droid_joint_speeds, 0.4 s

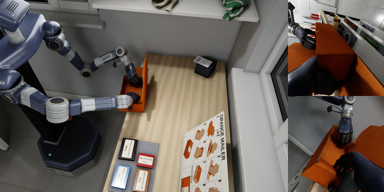R joints 14 95 -117 52 -25 50 98, 598 7 847, 11 11 -99, -3 99 11, 43, tips 15 20 124, 21 78 125, 4 79 125, -12 79 122, -27 77 109. L joints 22 30 -6 86 48 -83 -106, 593 224 821, 66 4 -75, -10 99 -3, 0, tips 15 -42 123, 22 -53 125, 4 -54 124, -13 -53 121, -27 -54 108. Torso joints 486. Base. Camera 854 -753 1872, -15 63 -76, 98 21 -1

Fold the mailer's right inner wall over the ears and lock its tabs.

[0.01, 0.11, -0.15, 0.26, -0.18, -0.36, 0.06, 0.67, -0.001, 0.009, 0.001, 0.000, -0.009, 0.000, 0.000, -0.010, 0.000, 0.000, 0.000, 0.000, 0.000, -0.004, 0.001, -0.01, 0.06, 0.00, 0.02, 0.00, -0.04, 0.06, 1.00, 0.000, 0.000, 0.000, 0.000, 0.000, 0.000, 0.000, 0.000, 0.000, 0.000, 0.000, 0.000, 0.000, 0.000, 0.000, 0.000, 0.000, 0.000, 0.000]
